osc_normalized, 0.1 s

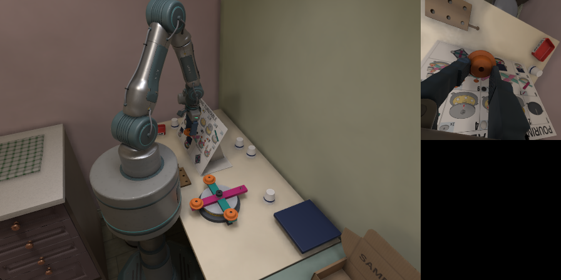R 250 347 213, -12 20 -97, -26 94 23, 41. Base. Camera 173 -822 1022, 13 78 -61, 99 -16 0

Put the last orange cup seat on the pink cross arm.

[0.032, -0.124, -0.008, 0.003, -0.018, 0.111, 0.23, 0.000, 0.000, 0.000]
